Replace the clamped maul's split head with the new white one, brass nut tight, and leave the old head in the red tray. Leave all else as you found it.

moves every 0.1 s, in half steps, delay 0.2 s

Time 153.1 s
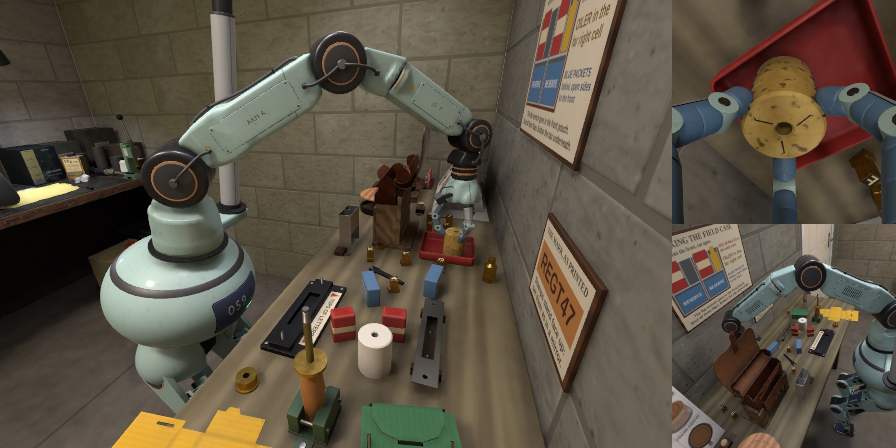C524 R577589432500600500490500600047t500469646i527516646m471517646e501489415

hold
Rt500513495i482489492m519490492
Rt500503499i495497499m505497499
Rt500498500i501501500m499501500
Rt500497500i503502500m497502500
Rt500494500i507504500m495503500
Rt500490500i509506500m492505500
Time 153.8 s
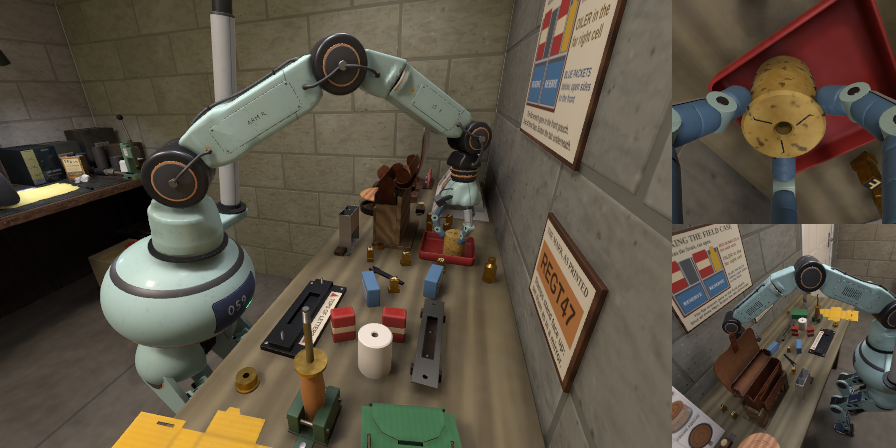C524 R577590432500600500491500600050t500467646i528516647m470517646e501490415

Rt500492500i507504500m495503500
Rt500496500
R500498500t500499500
R500488500
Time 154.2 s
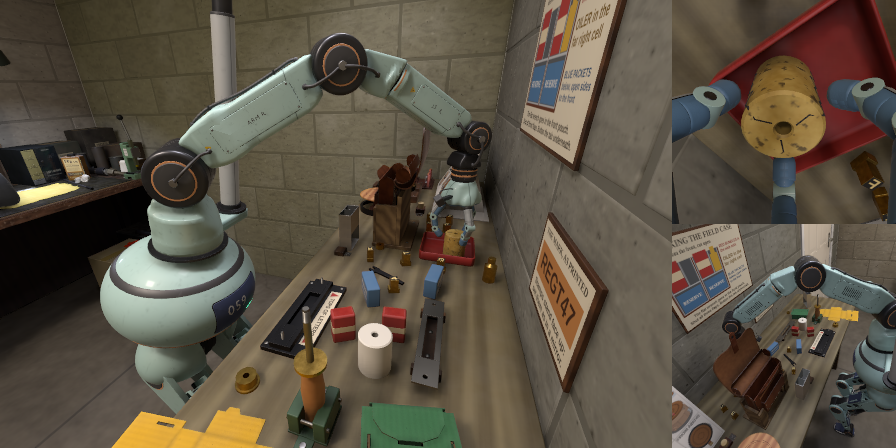C524 R577590432500600500491500600067t500459646i536521647m464521646e501490415

R500474500
R500452500
R499432498
R492424482
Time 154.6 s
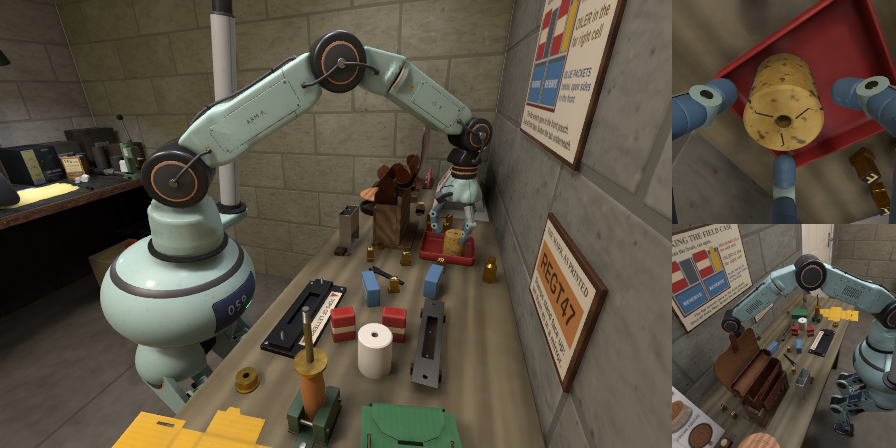C524 R577587432500600500491500600069t500458646i537521647m464521646e500488415

R485428461
R476448436
R465470417
R459486409500504500500
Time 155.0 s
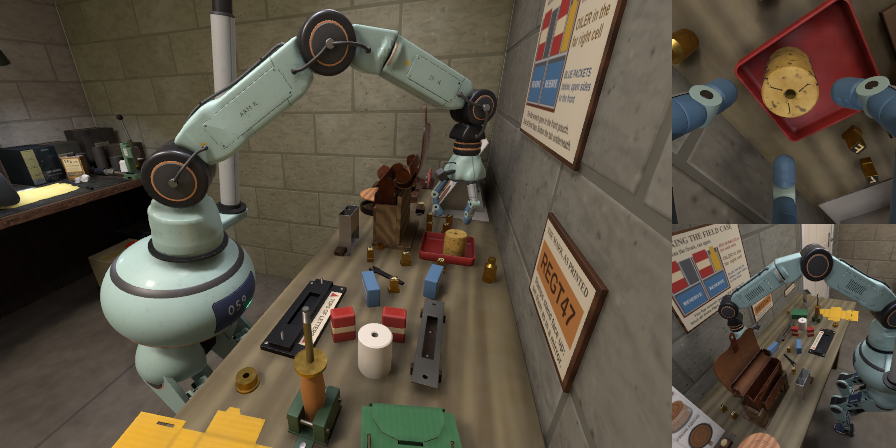C524 R576572428500600500490500600069t500458646i537521647m464521646e495480412

R455490409500506500500
R451496415499508503500
R443500418499510503500
R437502419498512501500
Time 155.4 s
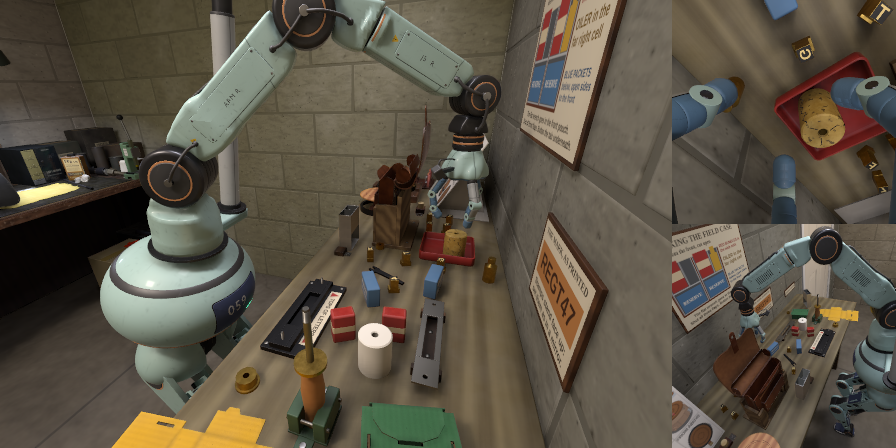C524 R567567409501600500493500600069t500458646i537521647m464521646e487470403

R434504420498512501500
R433506425500510500500
R433508425500510500500
R432508425498512501500
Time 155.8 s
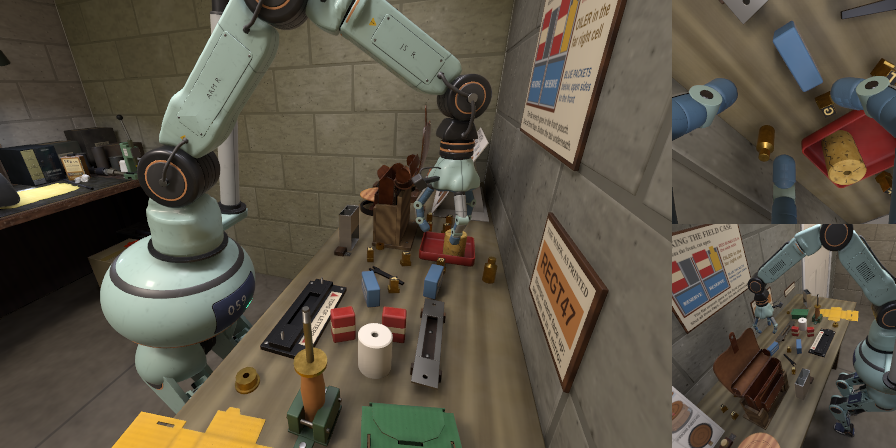C524 R554568391500600500501500600069t500458646i537521647m464521646e478463396

R431508424499512503500
R433506425499510503500
R433506425498510501500
R432508425498510501500
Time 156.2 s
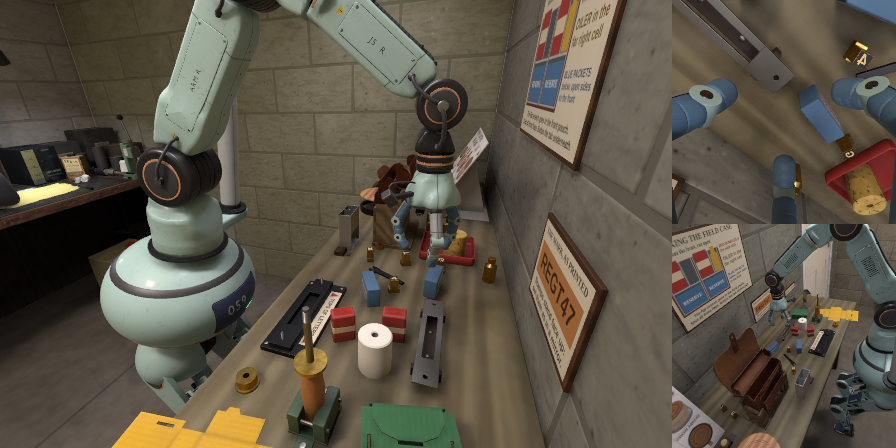C524 R538570374500600500510500600069t500458646i537521647m464521646e469457390

R432508425500512500500
R434510426500512500500
R438512431498510501500
R452524447498508501500
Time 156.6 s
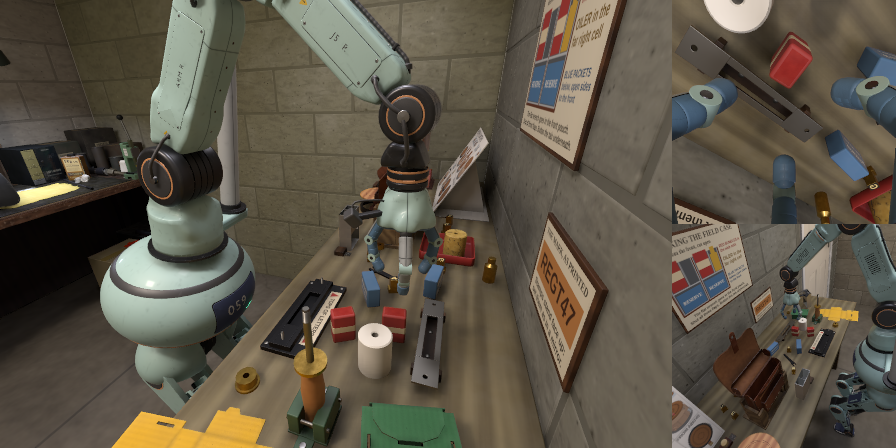C524 R523571357501600501518499598069t500458646i537521647m464521646e462454386

R467540466499508503500
R486540482
R495530494
R500516500
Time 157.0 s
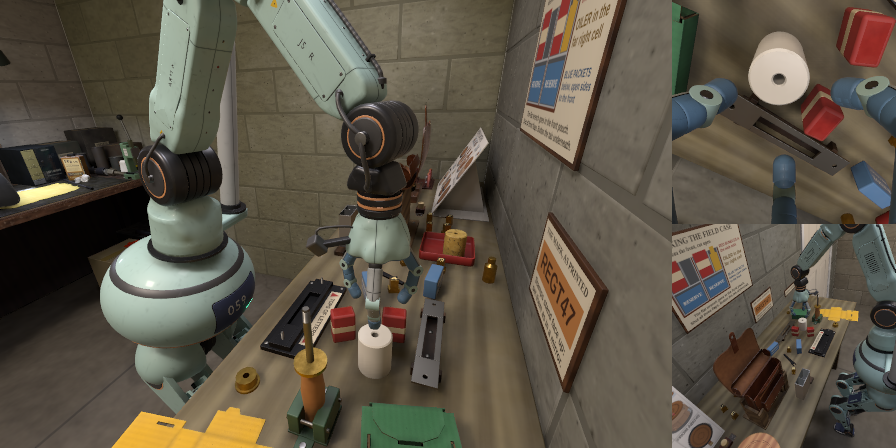C524 R513577345500600501525499597069t500458646i537521647m464521646e461455381

R501506502
hold
R500500500
hold
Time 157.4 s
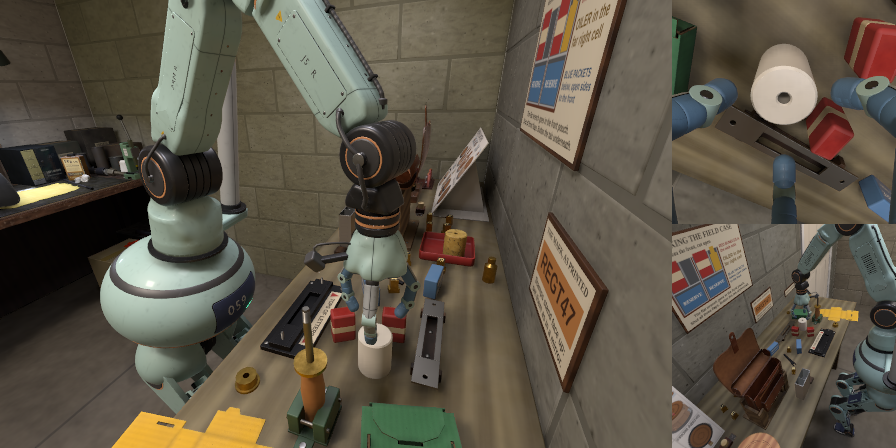C524 R512581344500600500525500597069t500458646i537521647m464521646e463456379

hold
hold
R502502499
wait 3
R499514503
R499530503
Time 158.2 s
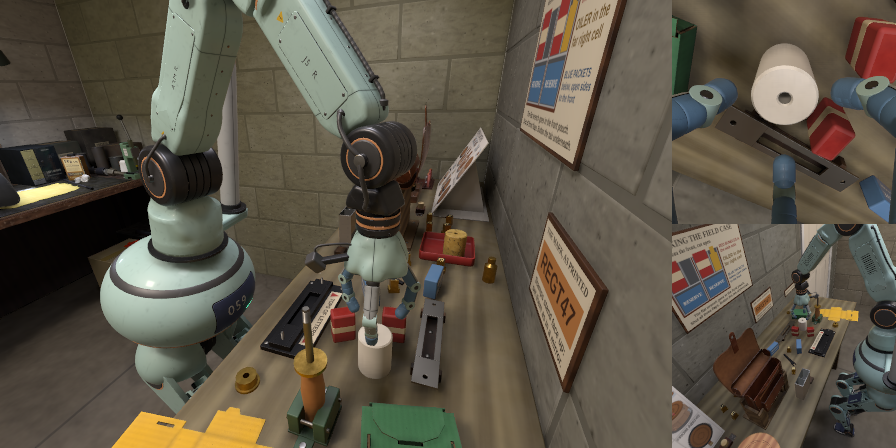C524 R512581344500600500525500597069t500458646i537521647m464521646e463457379

R500542500
R500544500
R500534500
R500524500
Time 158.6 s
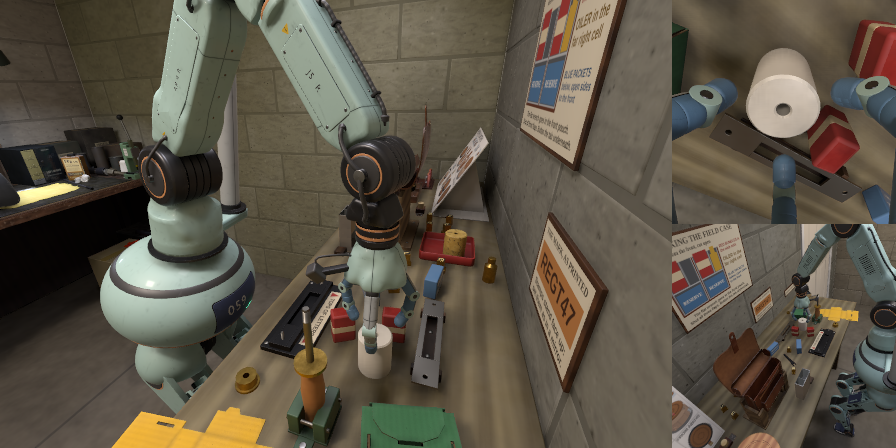C524 R512587344499600500525500597069t500458646i537521647m464521646e466459377

R500512500
hold
hold
Rt500504500i496497500m504498500
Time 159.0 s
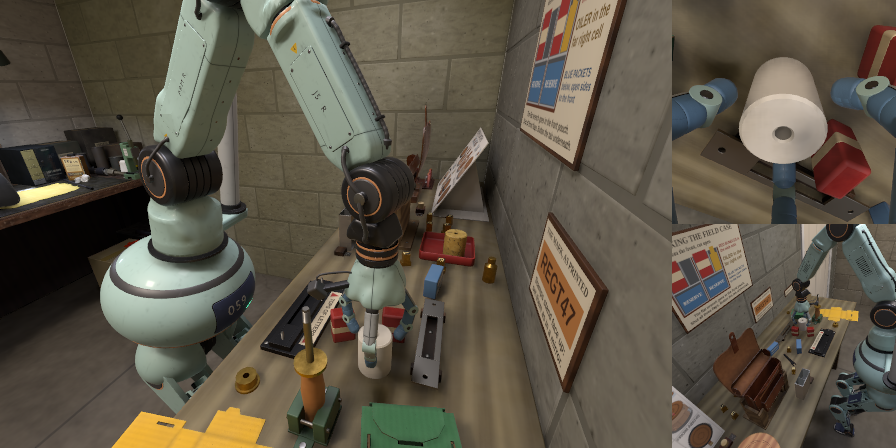C524 R512593344500600500525500597069t500458646i537521647m464521646e469462375

hold
Rt500504500i496497500m504497500
Rt500504500i495498500m504497500
Rt500504500i495498500m504497500
Rt500504500i495498500m504498500
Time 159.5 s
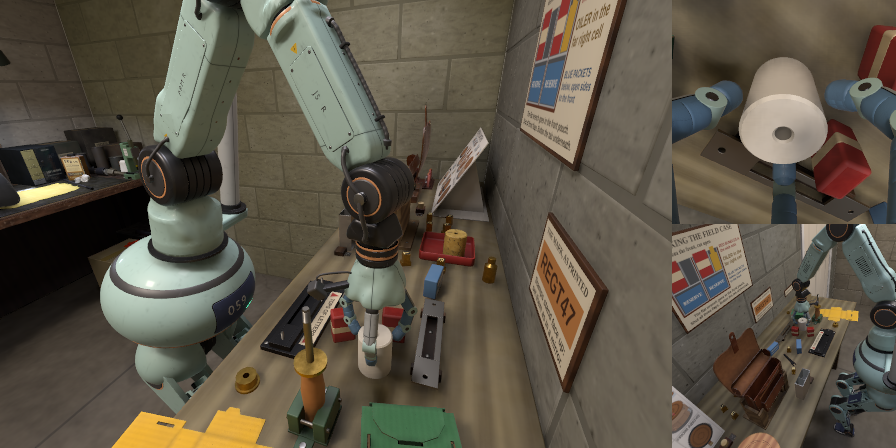C524 R512593344500600500525500597061t500462646i533519647m467519646e469462375

Rt500504500i495497500m504498500
Rt500504500i495497500m504498500
Rt500501500i500499500m500501500
Rt500507498i490494496m510494497
Rt500515495i479488491m520488492
Rt500522491i472484485m528484486
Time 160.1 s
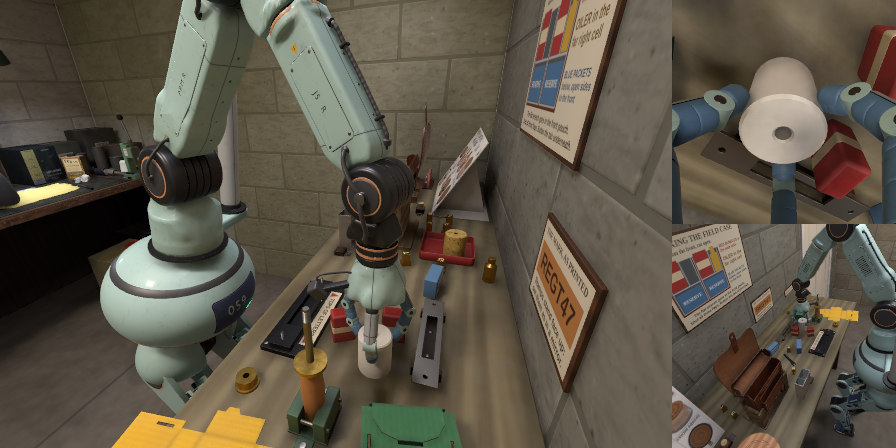C524 R512593344500600500525500597051t500466646i528516647m471517647e469462375

Rt500521492
R500500500i473485486
Rm526485487
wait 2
R500486500
R500470500
R500446500
R500426500
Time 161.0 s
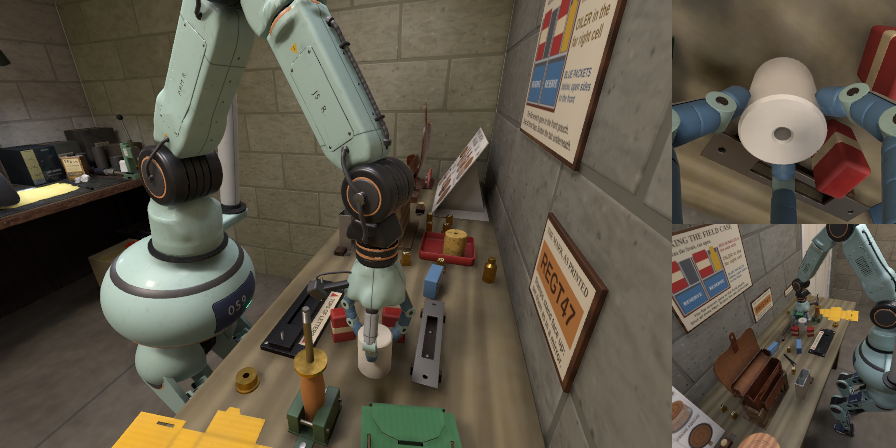C524 R512592344500600500525500597047t500468646i527515646m472516646e469461376

R500410500
R500402500500498500500
R498400496
R494402492500498500500
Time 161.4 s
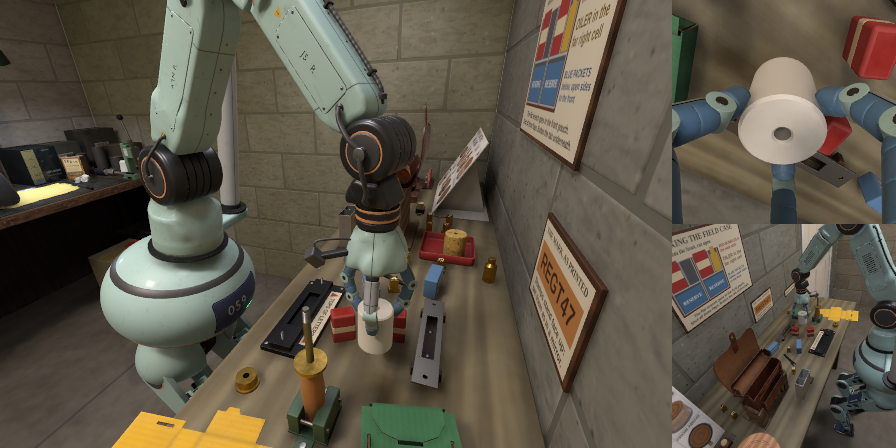C524 R512577344500600500525500597047t500468646i527515646m472516646e461455381

R485402485500496500500
R476406476
R465418465501498502500
R452432456501498502500
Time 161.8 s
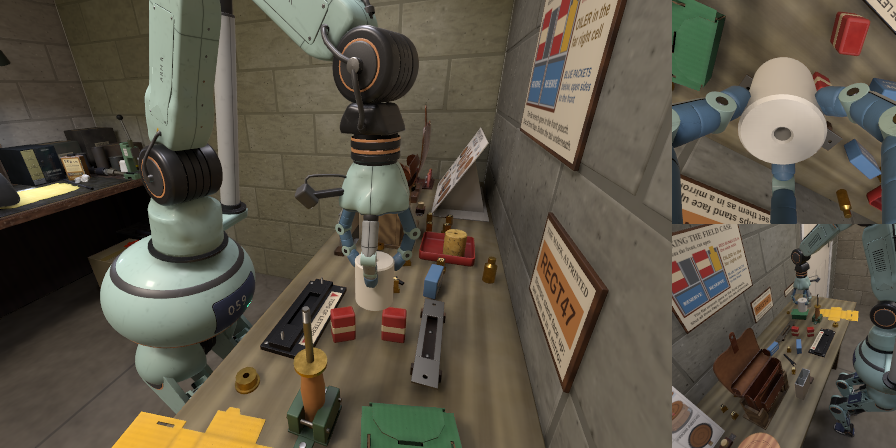C524 R511555343500600500523500597047t500468646i527515646m472516646e450449388

R442456445500498500500
R435478439500498500500
R442496445
R454504457498498501500
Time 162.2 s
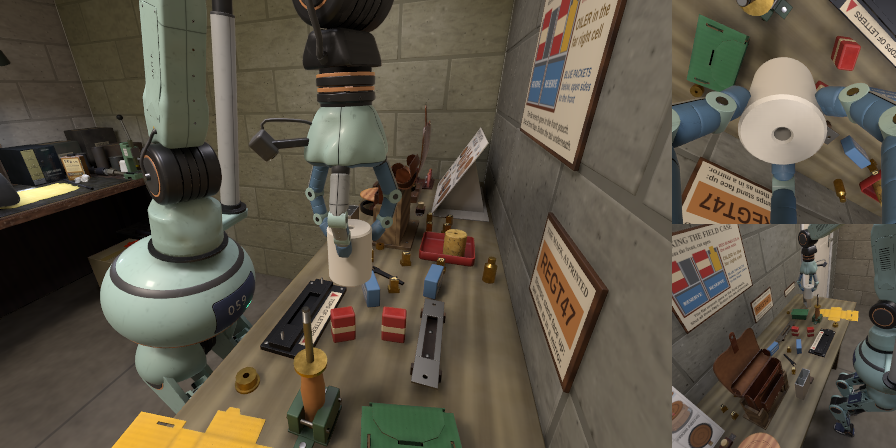C524 R500540333500600500522500598047t500468646i527515646m472516646e443446390

R467506471
R478504481
R489502490
hold
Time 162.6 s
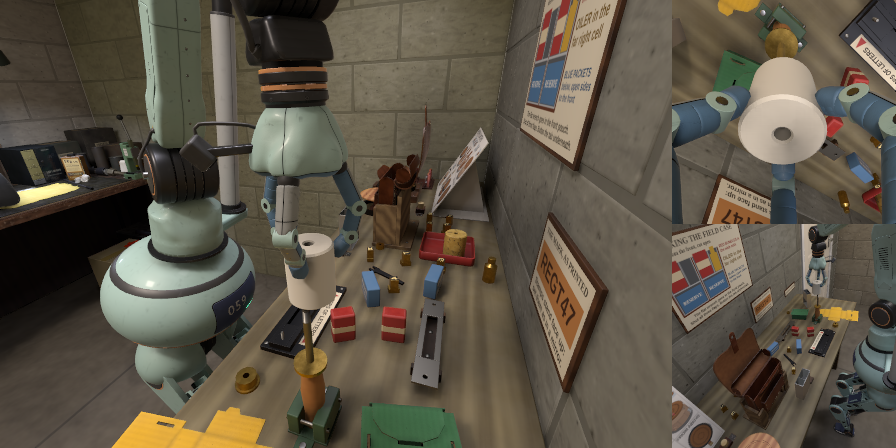C524 R490540323500600500520500598047t500468646i527515646m472516646e442446389

hold
hold
R501506502
R502512504
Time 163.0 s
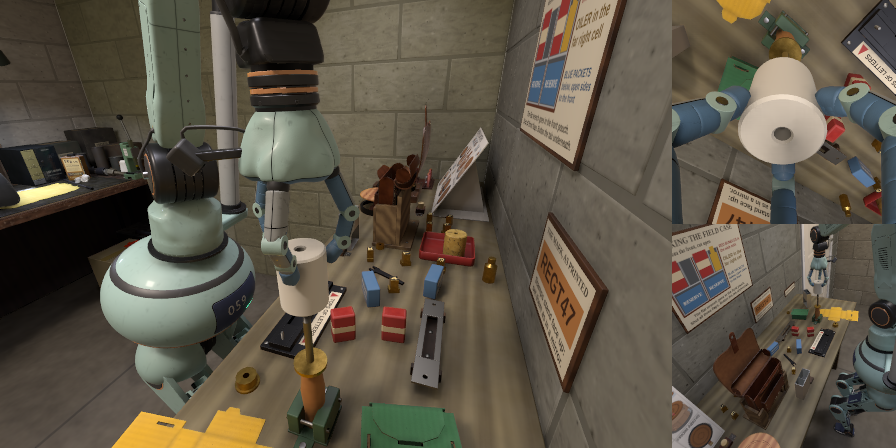C524 R488541322500600500520500598047t500468646i527515646m472516646e442446388

R501516502
R500518500
R500520500
R501524502
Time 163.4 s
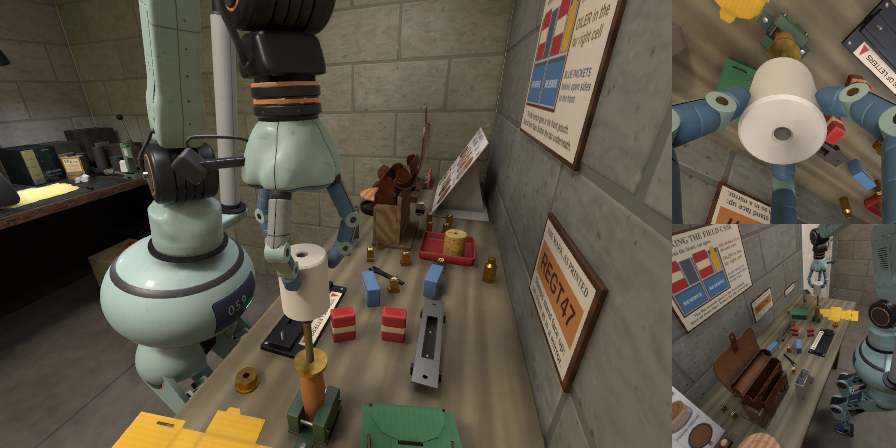C524 R489543322500600500520500598047t500468646i527515646m472516646e443447388

R501536502
R500546500
R500550500i474485487m527486487
R500548500
